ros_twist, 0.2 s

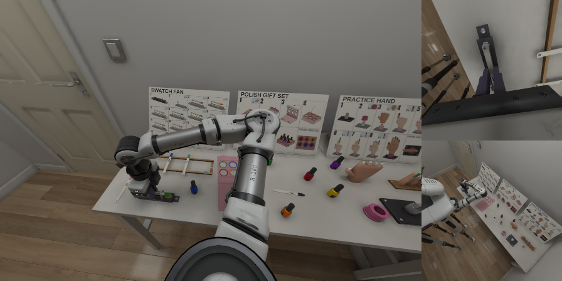R 483 270 44, 0 0 -100, 100 5 0, 9. Base. Camera 253 13 545, 73 11 -67, 15 -99 0

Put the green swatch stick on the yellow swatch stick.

twist: {linear: {x: 0.000, y: 0.000, z: -0.017}, angular: {x: 0.00, y: 0.00, z: 0.00}}
gripper: {position: 0.000}
cmd_vel: {linear: {x: 0.000, y: 0.000}, angular: {z: 0.00}}
